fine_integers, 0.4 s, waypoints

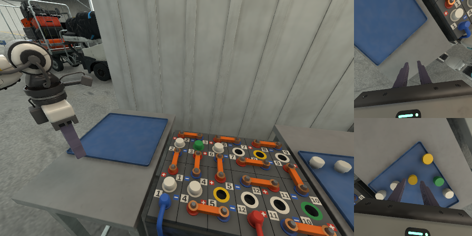R 376 -726 72, 0 0 -100, -89 -45 0, 50. L 500 241 151, 0 0 -100, -77 -64 0, 30. Base. Camera 158 -12 463, 83 -11 -54, -13 -99 0
37624,-72570,7183,-26717,16445,-8,4959,49993,24149,15086,-28425,13350,33,2950,0,0,0

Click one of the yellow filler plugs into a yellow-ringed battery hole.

37822,-72596,3783,-26719,16453,-19,959,49978,24048,15077,-28424,13351,13,2950,0,1,-4
